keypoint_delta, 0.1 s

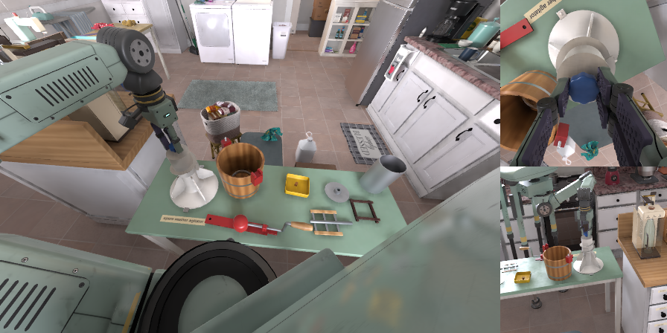R -233 355 370, 0 100 0, -80 0 60, 30. Base. Camera 1220, 0 78 63, 100 0 0

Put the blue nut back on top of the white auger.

R500504500476499519524499482 B500500500
